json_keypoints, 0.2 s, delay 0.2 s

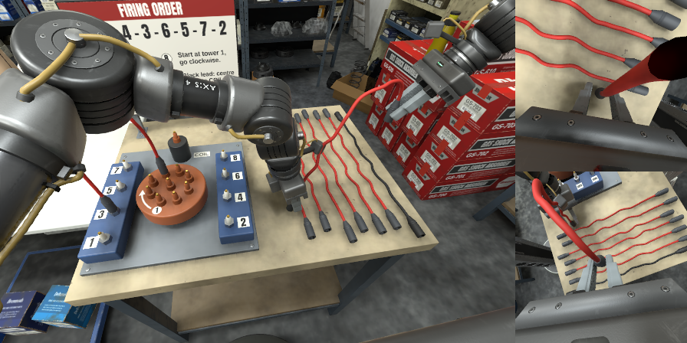R 511 -395 225, 12 55 -83, 98 -21 0, 18. L 445 -166 35, -3 -26 -97, -100 -5 5, 32. Base. Head -10 48. Camera 128 -15 514, 66 -12 -74, -18 -98 0
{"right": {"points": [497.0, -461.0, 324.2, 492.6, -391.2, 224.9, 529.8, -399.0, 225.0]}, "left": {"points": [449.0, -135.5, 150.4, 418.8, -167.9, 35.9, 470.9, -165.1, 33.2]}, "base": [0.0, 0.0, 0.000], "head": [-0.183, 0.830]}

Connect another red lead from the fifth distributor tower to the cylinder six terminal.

{"right": {"points": [496.8, -461.0, 324.2, 501.2, -392.9, 225.1, 520.7, -397.0, 225.1]}, "left": {"points": [448.7, -135.7, 150.4, 433.7, -167.4, 35.0, 455.7, -166.2, 34.0]}}
